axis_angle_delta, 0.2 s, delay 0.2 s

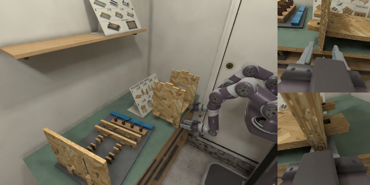R 576 -152 833, 97 -1 -26, -1 -100 0, 22. L 495 142 860, 97 -1 -26, -2 -100 -5, 55. Base. Camera 267 1043 1678, 52 -68 -52, -80 -60 0

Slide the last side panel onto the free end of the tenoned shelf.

right position: -0.1 0.1 0.0; rotation: 0.14 0.80 0.58 0.7; gripper: 1.2
left position: 4.9 0.3 -1.3; rotation: -0.96 0.24 0.15 3.4
base: 0.0 0.0 0.0
